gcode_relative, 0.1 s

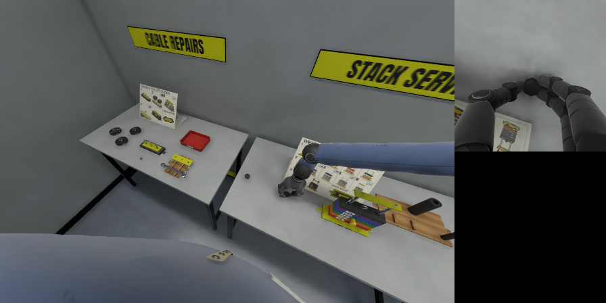R 654 -118 25, 0 0 -100, -28 96 0, 22, tips 0 -23 176, 15 22 177, -15 22 178. Base. Camera 129 28 882, 59 29 -75, 43 -90 -1

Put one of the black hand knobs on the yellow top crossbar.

G91 G1 X-0.1 Y-0.2 Z8.8 A0.0 B0.0 C0.5 S7.2
